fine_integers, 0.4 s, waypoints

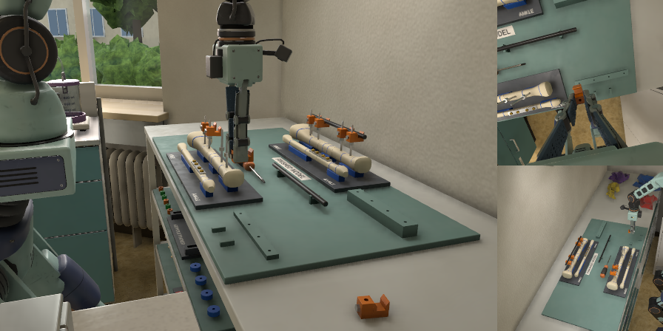R 379 -98 148, 0 0 -100, 0 -100 0, 17. Base. Camera 131 -843 357, 32 90 -29, 94 -34 0
37947,-9793,14762,31373,37,2,1722,0,0,0

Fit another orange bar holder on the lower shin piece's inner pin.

40338,5938,18372,31427,-475,-18,932,-12,9,0
